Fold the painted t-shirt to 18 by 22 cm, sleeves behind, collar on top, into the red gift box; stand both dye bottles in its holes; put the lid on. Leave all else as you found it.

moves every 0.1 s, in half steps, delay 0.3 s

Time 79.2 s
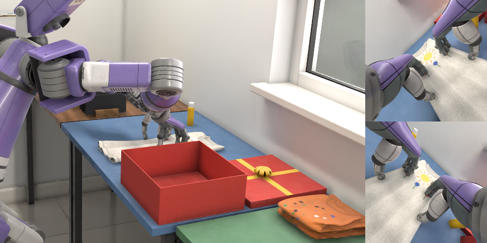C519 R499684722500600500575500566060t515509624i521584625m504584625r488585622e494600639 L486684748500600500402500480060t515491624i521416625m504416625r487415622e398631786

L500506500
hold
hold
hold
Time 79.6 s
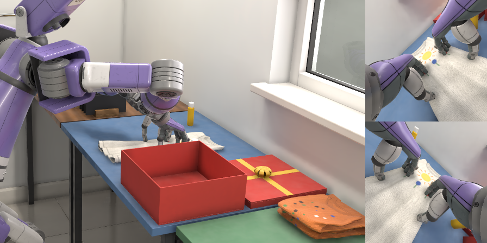C519 R499685722500600501575499566060t515509624i521584625m504584625r488585622e494601640 L486686748500600500402500480060t515491624i521415625m504416625r487415622e398632785

Rt500502501i500499501m500500501 Lt500498500i500501500r500501500
Rt500507500i500495500m500495500r500495500 Lt500493500i500505500m500505500r500505500
Rt500506500 L500504500
Ri500495500m500495500r500495500 Li500505500r500505500
Rt500505500i500495500m500495500r500495500 Lt500496500i500505500m500505500r500505500
Ri500495500r500495500 Lt500496500i500505500r500505500
Ri500495500m500495500r500495500 Li500505500m500505500r500505500
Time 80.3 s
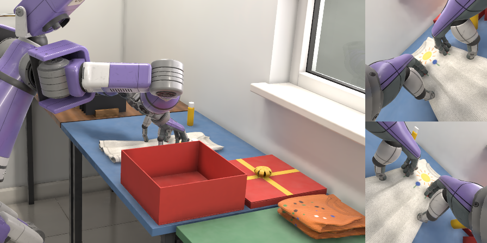C519 R499685722500600501575499567053t515512624i521580625m504580625r488580622e494601640 L486686748501600500402501480052t515486624i521419625m504420625r487420622e398632785

Rt500505500i500495500m500496500r500495500 Lt500496500i500505500m500504500r500505500
Ri500495500m500496500r500495500 Lt500496500i500505500m500504500r500505500
Rt500505500i500495500m500496500r500495500 Lt500496500i500505500m500504500r500505500
Rt500505500i500495500m500496500r500495500 Lt500496500i500505500m500504500r500505500
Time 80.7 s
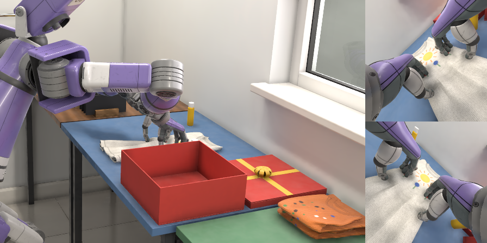C519 R499685722500600501575499567046t515514624i521575625m504576625r488575622e494601640 L486686748501600500402501480044t515483624i521423625m504424625r487425622e398632785

Rt500505500i500495500m500496501r500495500 Lt500495500i500505500m500504500r500505500
Rt500506500i500495500m500496501r500495500 Lt500495500i500506500m500504500r500505500
Ri500494500m500496500r500494500 Lt500495500i500506500m500504500r500505500
Rt501506500i500494500m500495500r500494500 Lt500495500i500506500m500504501r500505500
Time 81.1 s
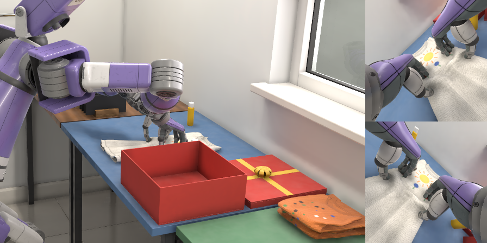C519 R499685722500600501575499567038t515517625i521570626m504571625r488569622e494601640 L486686748501600500402501480036t515480625i521428626m504429625r487432622e398632785

Rt501506500i500494500m500495500r500494500 L500506500t500494500i500506500m500504501r500505500
Rt501507500i500493500m500495500r500494500 Lt500494500i500507500m500505500r500505500
R500508498t500507500i500493500m500495500r500494500 Lt500494500i500507500m500506500r500505500
Rt500508500i500492500m500495500r500494500 Lt500494499i500508499m500506499r500505500
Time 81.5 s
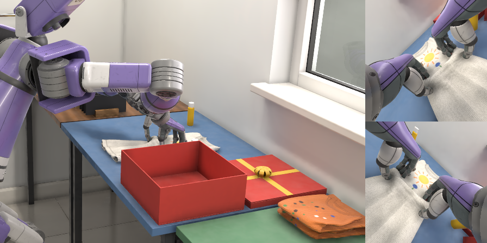C519 R499685722500600501575499567029t515521625i521565626m504566625r488562622e494601640 L486686748501600500402501480026t515475625i521434626m504433626r487438622e398632785

Rt500508499i500492499m500495500r500494499 L500506502t500493500i500508499m500505500r500505500
Rt500508499i500491499m500495500r500494499 Lt500493500i499508499m500505500r500505500
Rt501508499i500491498m500494499r500494500 Li499507500m500505500r500506500
R500508498i499492498m500495500 Lt500491499i499507499m500506500r500506500
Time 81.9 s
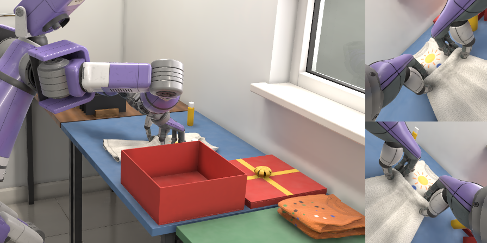C519 R499685722500600501575499567017t514527625i521558627m504560626r488555622e494601640 L486686748501600500402501480014t515469625i522441626m504440625r487444622e398632785

Rt501502500m500495500r500497500 Lt500496499i500508498m500506500r500505500
Ri499497499m500495500 Li500504499m500506500
Rm500494499 Lm500507499
Rm500494499 Lt500493498i500503499m500505499
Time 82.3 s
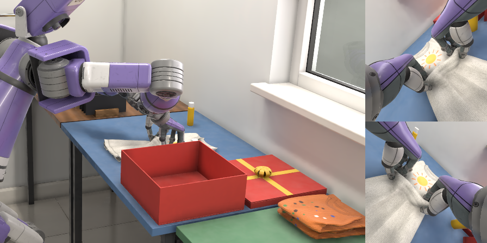C519 R499685722500600501575499567008t514530625i522552626m504554626r488548622e494601640 L486685748501600500402501480007t515467626i521446626m504445626r487450622e398632785

Rt502516496i499492497m501496498 Lt502474492i499513495m500507496
Rt504533487i498482492m501492495 Lt505459481i498522489m501511493
Rt506546476i497473486m501488492 Lt507450472i496528485m501514491
Rt507547474i497472485m501486492 Lt507451471
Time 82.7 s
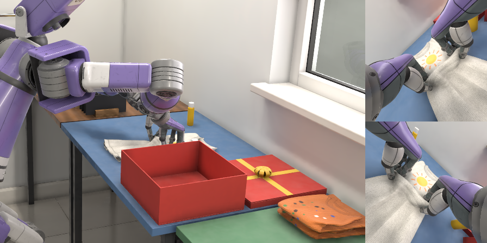C519 R499685722500600501575499567006t514530625i521551626m503551626r488547622e494601640 L486685748501600500402501480006t515468626i521447626m504448627r487453622e398632785

Li497528485
L500508500
Ri496472485m499485492
Rt507547474
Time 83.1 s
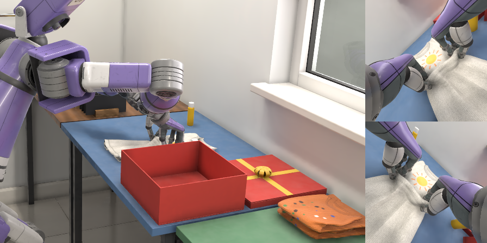C519 R499685722500600501575499567003t515533625i521550625m507551625r488547622e494601640 L486685748501600500402501480002t516465625i522448626m506448626r487452622e398632785

Ri496472484
Rt507548473m501484491
R502508498
hold
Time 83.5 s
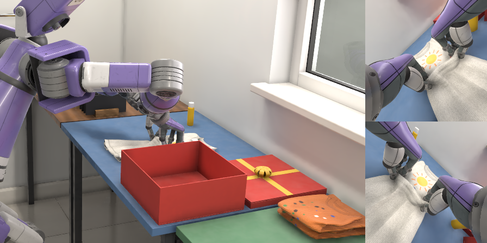C519 R499685722500600501575499567002t514533625i521549625m504552626r488547622e494601640 L486685748501600500402501480002t515465625i521448626m506448626r487452622e398632785

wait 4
Lt506451471i496530484m499516491
hold
hold
Lt507450471m501516491
hold
hold
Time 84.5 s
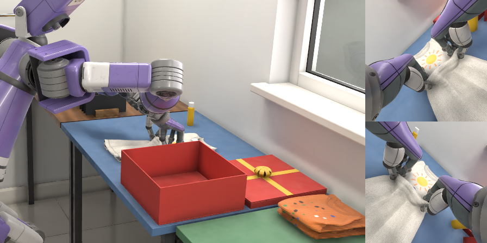C519 R499685722500600501575499567002t514533625i522549625m504552626r488547622e494601640 L486685748501600500402501480002t515465625i521449626m504448626r487452622e398632785

hold
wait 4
R502500498 L500502502
R502494498 L500494502
R502486498 L500486502m500517491
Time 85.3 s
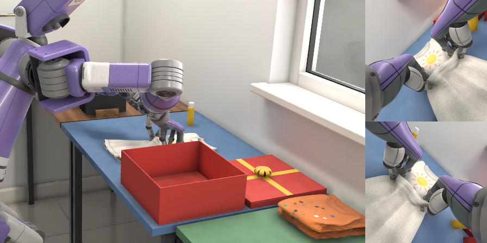C519 R499685722500600501575499567002t514533625i522549625m504552626r488547622e494601640 L486685748501600500402501480002t515465625i522449626m505448626r487452622e398632785

R502478498 L500478502
R502474500 L500474502
R502474500m502483491 L500474500e504480504
R502472500 L500472500
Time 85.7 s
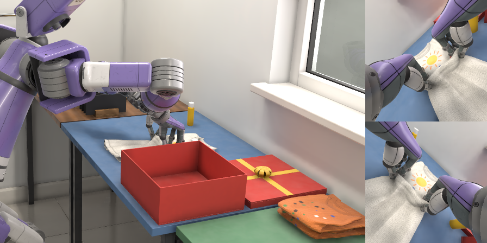C519 R499682722500600500575500566002t514533625i522549625m504552626r488547622e494599639 L486683748500600500402500480002t515465626i522449626m505448626r487452622e399631786

R500472500 L500470502
R500474500 L500474502
R502476500e498494490 L500476502
R502478500 L500478500
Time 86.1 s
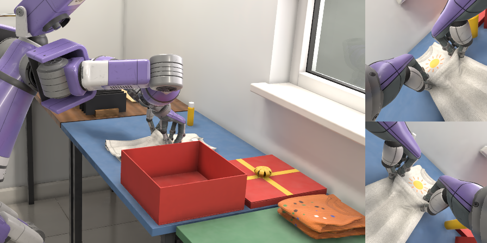C519 R499677722500600500575500566002t514533625i522549625m503552626r488547622e494596638 L486677748500600500402500480002t515465626i522449626m505449626r487452622e399627786

R502484500 L502482502
R500492500
hold
L498500500
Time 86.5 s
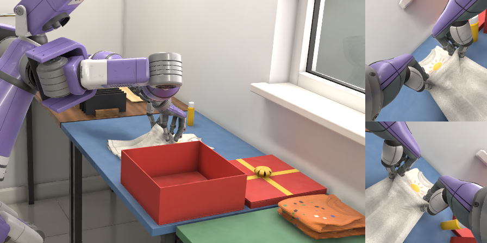C519 R499672722500600500575500566002t514533625i522549625m503552626r488547622e493594636 L486672748500600500402500480002t515465626i522449626m505449626r487452622e399625787

hold
L500500500
hold
hold
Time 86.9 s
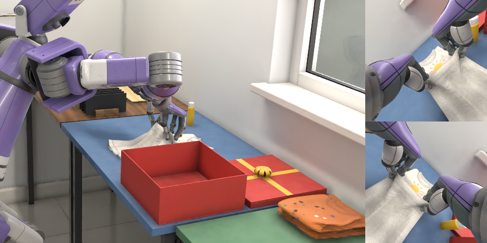C519 R499672722500600500575500566002t514533625i522549625m503552626r488547622e493594636 L486672748500600500402500480002t515465626i522449626m505449626r487452622e399624787

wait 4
R500492498 L500492502
R502486498 L500486502
R502482498 L500480502
R502480500 L500478502
R502476500 L500476504
R502476498 L500476504
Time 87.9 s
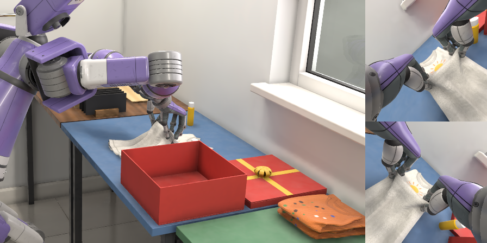C519 R499670722500600500575499567002t514533625i522549625m503552626r488547622e493593636 L486670748500600500402500480002t515465626i522449626m505449626r487452622e399623787

R502474498 L500474502
R502472498 L500472502
R502472498 L500470502
R502470498 L500468502
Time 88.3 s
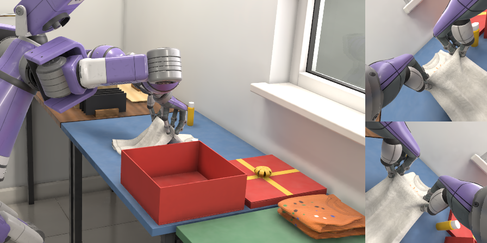C519 R500665722500600500575500567002t514533625i522549625m503552626r488547622e492590634 L486665749500600500402500480002t515465626i522449626m505449626r487452622e400621787

R500470498500500498500 L498468502502500498500
R500468498500500496500 L498466500504500496500
R500466498502500496500 L498466502504500496500e502478504
R500464498502500494500 L500466502502500496500e498478506
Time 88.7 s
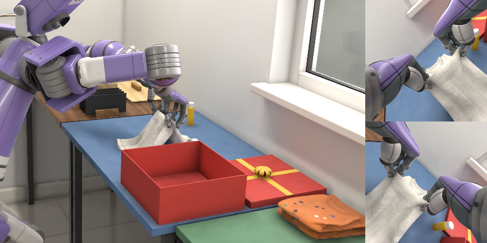C519 R500659722500600501575499566002t514533625i522549625m503552626r488547622e491587633 L486659749501600500402500480002t515465626i522449626m505449626r487452622e400618788

R500464498502500494500 L498464502502500494500e498480504
R500462500502500494500 L498460502502500494500
R500464498502500496500 L498464502502500496500
R500462498502500494500 L500462500504500496500
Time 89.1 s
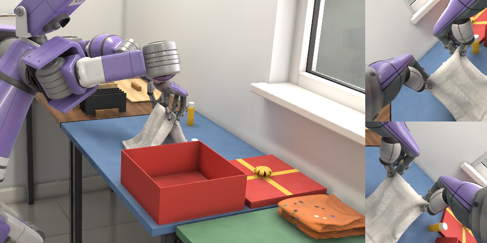C519 R500651722504600502575495567002t514533625i522549625m503552626r488547622e490584631 L486652749504600502402504480002t515465625i522449626m505448626r487452622e400614789

R500462498502500494500 L500462500504500494500
R500464498502500494500 L498462500502500494500
R500462498502500494500 L498462502502498494500
R500462498502500494500 L500462502504500494500
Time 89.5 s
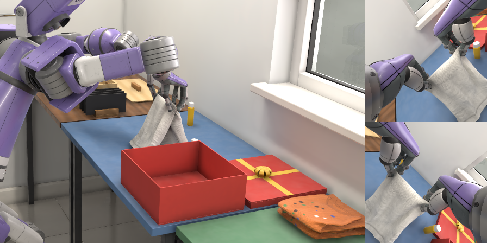C519 R500643722508600504574491567002t514533625i522549625m503552626r488547622e488581629 L486643749508600504402508481002t515465625i522449626m504448626r487452622e400610789

R500462498504500494500 L500462500504500494500
R500462500 L498462500502500496500
R500462500502502494500e496494494 L498462500502500494500e498474502
R500462500502502492500e496494494 L498462500504500494500
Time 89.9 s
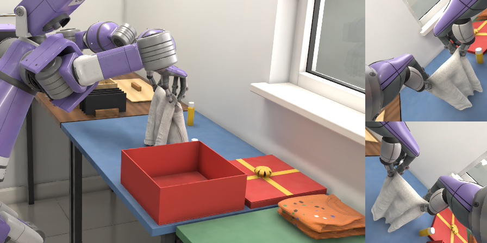C519 R500636722512599506574487566002t514533625i522549625m503552626r488547622e487579627 L486636749512599506403513481002t515465625i522449626m504448627r487452622e400607789

R500466498502500494500 L498464500504500494500
R500464498502500494500 L500464500504500494500
R500464498504500494500 L500464502502500494500
R500466500504500494500 L498466500502500494500
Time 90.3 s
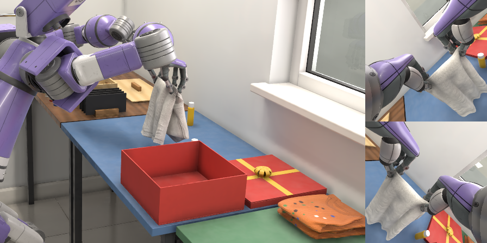C519 R500628722516598508573482566002t514533625i522549625m503552626r488547622e486577626 L486628749516598508403517481002t515465625i522449626m504448627r487452622e399602789

R500468500502500494500 L498468500502500494500
R500470498502500494500 L500468500504500494500
R500470498502500496500 L500470502
R500470498502500496500 L500472500502500496500
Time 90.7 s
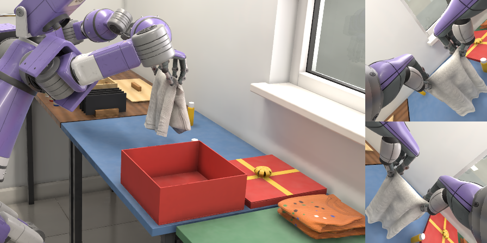C519 R500620722520597511573478565002t514533625i522549625m503552627r488547622e484575625 L486620749520597510404522481002t515465625i522449626m504448627r487452622e399599789

R500472500502500494500 L498472500502500494500
R500474500 L498474500
R500476500502500496500 L500476502502498496500
R502478500502500496500 L500478502504500496500
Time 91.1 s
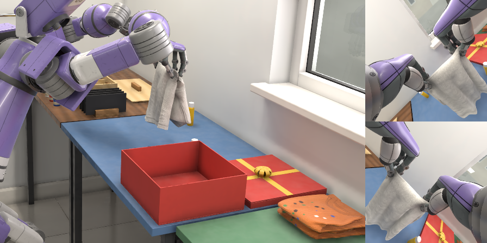C519 R500614721524596512572474565002t514533625i522550625m503552627r488547622e483573624 L486614749524596512405526482002t515465625i522449626m504448627r487452622e399597789

R500480498502500496500 L500480500504500496500
R500482498 L500482500
R500490500500500498500
L500496502
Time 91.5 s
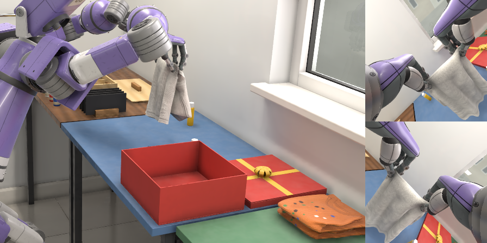C519 R500609722526596513571471565002t514534625i522550625m503552627r488547622e482571624 L486609749527595513406529482002t515465625i522449626m504448627r487452622e399595789

hold
hold
hold
hold
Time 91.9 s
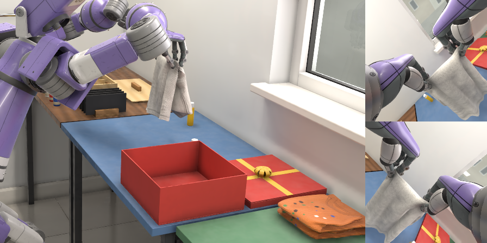C519 R500607722527595514570470564002t514534625i522550625m503552627r488547622e482571624 L486607749527595514406529482002t515465625i522449626m504448627r487452622e399594788

hold
hold
hold
hold
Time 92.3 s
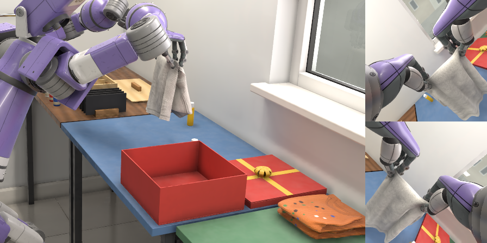C519 R500607722527595514570470564002t514534625i522550625m503552627r488547622e482571624 L486607749527595514406529482002t515465625i522449626m504448627r487452622e399594788

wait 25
Li496530483
hold
hold
R506500502 L506500504500500498500
R512498504500500498500 L512498508
R520496508502500498500 L518496510500500498500
R526496510502500498500 L522494512502500498500
R530496514502500496500 L528494516502500496500e504494496
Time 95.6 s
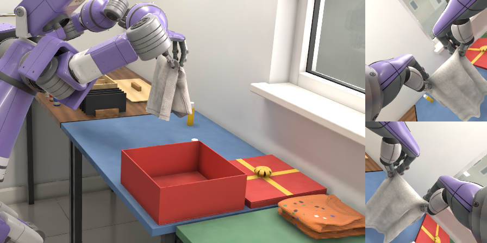C519 R501607722528595514570470564002t514534625i522550625m503552627r488547622e482570624 L487607750528595514406530482002t515465625i521448626m504448627r487452622e399594788

R534494516 L534494518502500496500
R536492518502500496500e508506514 L536492520502498496500
R540490518502500494500 L538490520502500494500
R542492518502500494500 L540490522502500494500
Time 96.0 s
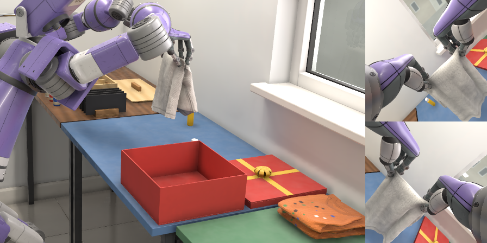C519 R506606725530594515570468564002t514534625i522550626m503552627r488547622e482571626 L493606752530594515407532483001t515464625i522448626m504448627r487452622e401593787

R542492520502500494500 L540492522504500494500
R542492520504500494500 L540492522504500494500
R540492518 L540492520
R538492516502500496500 L538490520502500494500
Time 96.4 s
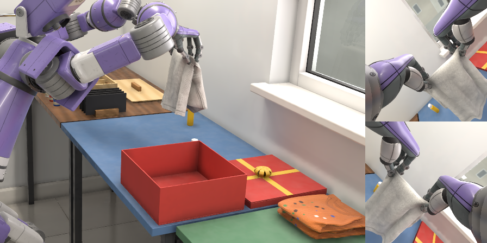C519 R515604729533593516569465564002t514534625i522550626m503552627r488547622e484571629 L501604756533593516408535483001t515464625i522448626m504448627r487452622e404593785

R536492516502500494500 L534490520
R532494516 L530494516502500496500
R528496512502502496500 L526494514502500496500
R522496510 L522496512502498496500
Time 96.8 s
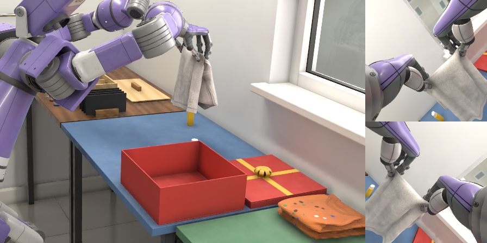C519 R523602733536592518567461563002t514534625i522550626m503552627r488547622e484571633 L509602760536592518409538484001t515464625i522448626m504448627r487452622e407594782

R516496508 L516496510
hold
R504500500
hold
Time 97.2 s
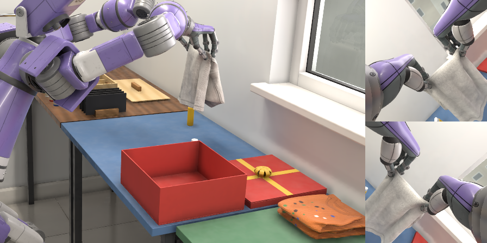C519 R527601735537591519567460562002t514534625i522550626m503552627r488547622e485571635 L513601763537591519410540484001t515464625i522448626m504448627r487452622e409594780

hold
hold
B500498499
B498494495
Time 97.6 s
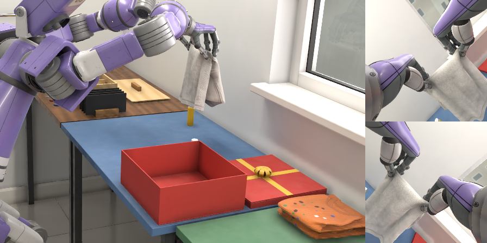C519 R527601735537591519567460562002t514534625i522550626m503552627r488547622e485571636 L514601763537591519410540484001t515464625i522448626m504448627r487452622e409593780

B496488490
B493482484
B492476479
B490471475
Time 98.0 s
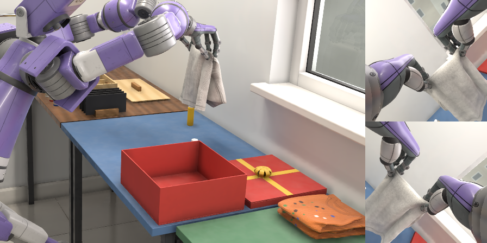C519 R529601731538591518568460561002t514534625i522550626m503552627r488547622e485571632 L516601759538591518410540485001t515464625i522448626m504448627r487452622e412594777

L502500498 B489468473
B487466471
R500500500500500498500 B486464468
B487464468
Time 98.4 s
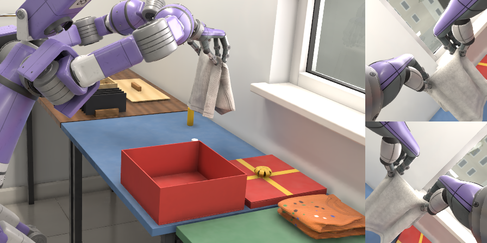C519 R537601709539591516572460557002t514534625i522550626m503552627r488547622e486571613 L525601737539591516409540491001t515464625i522448626m504448627r487452622e423594763

B488465470
B488467472
B489470474
B490474477
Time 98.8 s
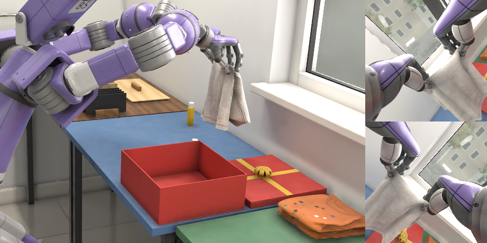C519 R544601678541591512577459550002t514534625i522550626m503552627r488547622e485571587 L535601707540591512409540500001t516464625i521448626m504448627r487452622e436594742

B492479481
B494484486
B497490492
hold
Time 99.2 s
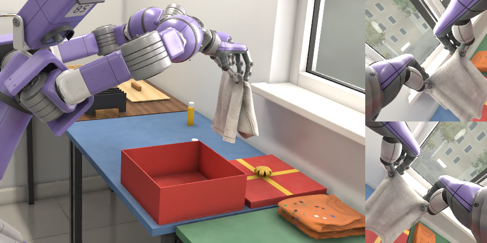C519 R548601654541591509580459544002t514534625i522550626m503552627r488547622e482571568 L541601684541591509409540506001t516464625i521448626m504448627r487453622e444594726

R500500502
hold
hold
hold
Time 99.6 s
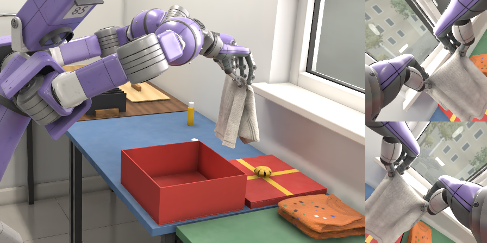C519 R548601649541591509580459543002t514534625i522550626m503552627r488547622e482571563 L542601679541591509409540507001t516464625i521448626m504448627r487453622e446594722

hold
hold
R500500500 L500500500
hold
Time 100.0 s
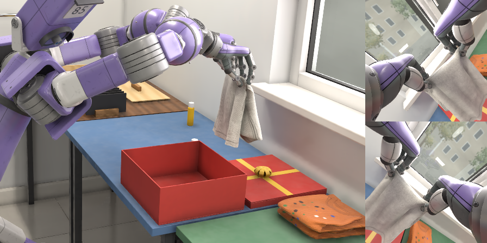C519 R548601649541591509580459543002t514534625i522550626m503552627r488547622e482571564 L542601679541591509409541507001t516464625i521448626m504448627r487453622e445594722

R502500500
R506500502500498500500 L502500504500498500500
R514500506500494502500 L506500504500494500500
R522502508500490502500 L508502506500492502500
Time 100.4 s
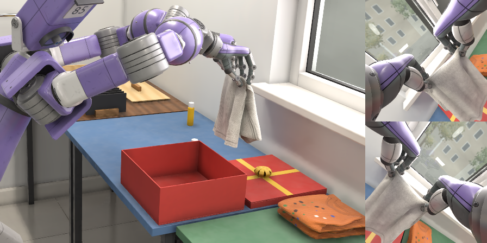C519 R548601649542591508580459543002t514534625i522550626m503552627r488547622e482571564 L542601679541591509409541507001t516464625i521448626m504448627r487453622e446594722

R528504508500490502500 L510504506500490502500
R530506510500488502500 L510506508498486502500
R530508512500486502500 L512510508498484502500
R530512512498484502500 L512514506500484504500
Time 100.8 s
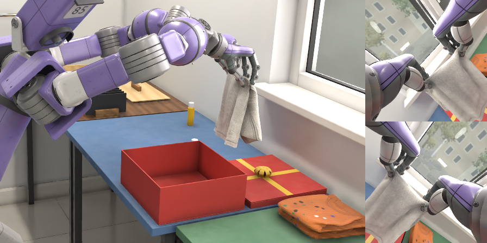C519 R552601651540591511578460548002t514534625i522550626m503552627r488547622e483572565 L543601680540591511408540502001t516464625i521448626m504448627r487453622e447593720

R530516510498482502500 L512516506500484504500
R524520508500482504500 L510516504500484502500
R520520506500484504500 L508520506500484502500
R514522504498488504500 L506524504498488504500
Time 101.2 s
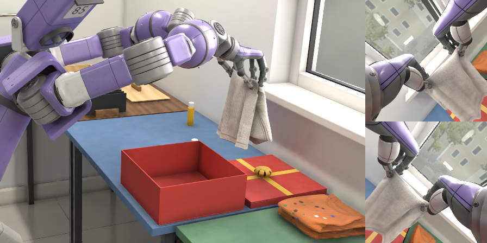C519 R558604654536592514573463557002t514534625i522550626m503552627r488547622e485574568 L546604682536592514408537491001t516464625i521448626m504448627r487453622e449593716

R508528502498494504500 L504528504498494506500
R506532502498498504500 L504532504498498506500
R506536502498500504500 L504536504498500506500
R504536500498500504500 L504536502498500504500
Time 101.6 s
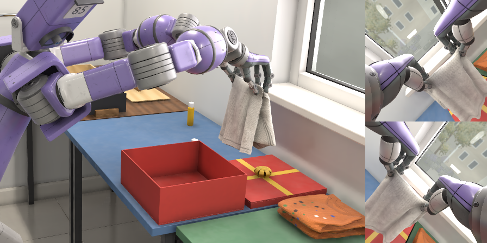C519 R561609655532593516569466563002t514534625i522550626m503552627r488547622e487577569 L547609682532593516408535483001t515464625i522448626m504448627r487453622e450594714

R502534500498500504500 L502534502498500504500
R502528498498500504500 L500530500498500504500
R502522498 L500522500e498504504
R502512498 L500512500
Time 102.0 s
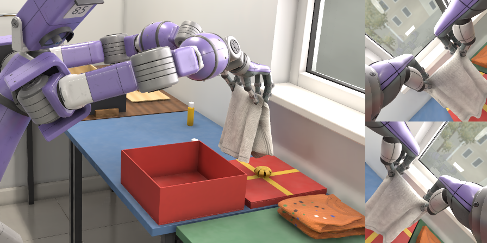C519 R561616655529595515570469564002t514534625i522550626m503552627r488547622e488579570 L548616683529595515407531482001t515464625i522448626m504448627r487453622e451598713

hold
hold
hold
hold
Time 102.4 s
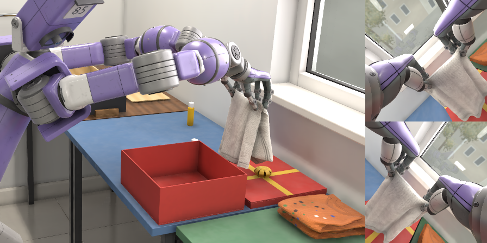C519 R562619655528595514570470564002t514534625i522550626m503552627r488547622e489580571 L548619683528595514406530482001t515464625i522448626m504448627r487453622e451599714

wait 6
R500502498 L498500500
R496508496 L494506498
R490514494 L488514496
R484516490 L484518494
R482518490 L480520492
